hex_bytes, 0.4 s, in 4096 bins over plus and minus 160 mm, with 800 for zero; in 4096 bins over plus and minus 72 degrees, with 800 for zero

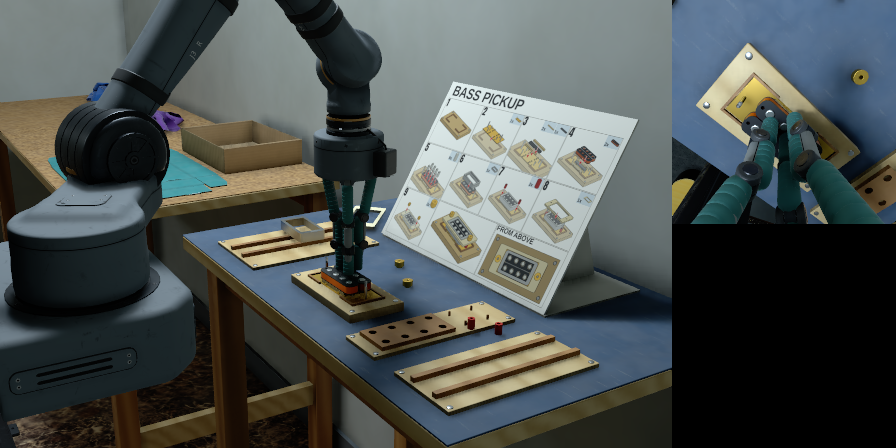R 16 446 1190, 0 100 0, 90 0 44, 12. Base. Camera 493, 0 31 95, 100 1 0

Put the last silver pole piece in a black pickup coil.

80280075C800800800DFE800800800
